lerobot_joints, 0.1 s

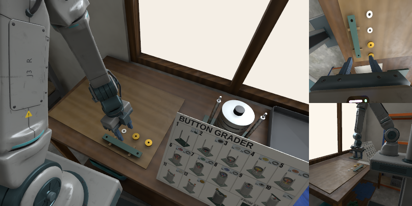R joints -4 29 -4 143 -48 15 -32, 354 -44 132, -4 -22 -97, 98 -18 0, 51. Torso joints 589. Base. Camera 59 -264 753, 59 21 -78, 35 -94 2
{"j1.pos": -4.5, "j2.pos": 29.3, "j3.pos": -3.9, "j4.pos": 143.1, "j5.pos": -47.6, "j6.pos": 14.7, "j7.pos": -31.7, "grip.pos": 46, "t1.pos": 588.5, "forward.pos": 0.0, "left.pos": 0.0, "turn_left.pos": 0.0}

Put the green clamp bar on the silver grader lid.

{"j1.pos": -19.9, "j2.pos": 36.5, "j3.pos": -14.5, "j4.pos": 144.4, "j5.pos": -53.8, "j6.pos": 5.7, "j7.pos": -20.4, "grip.pos": 46, "t1.pos": 588.6, "forward.pos": 0.1, "left.pos": 0.0, "turn_left.pos": 0.0}
